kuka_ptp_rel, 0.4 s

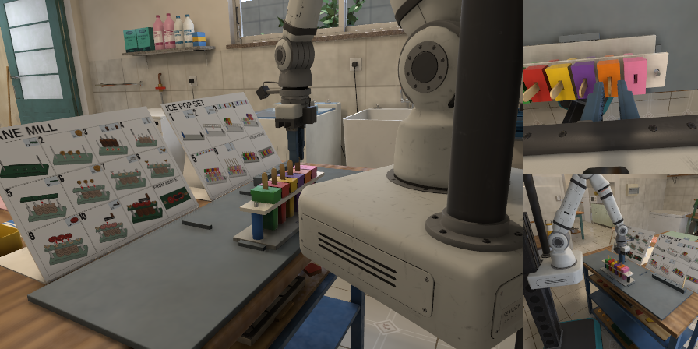R joints 0 23 133 0 23 -29, 439 -3 968, 2 0 -100, 48 -88 1, 17. Torso joints 589. Base. Camera -287 516 1171, 83 -49 -26, -52 -86 -5

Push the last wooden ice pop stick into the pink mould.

PTP_REL {A1 4.76, A2 0.08, A3 -11.57, A4 0.30, A5 11.90, A6 -5.05}
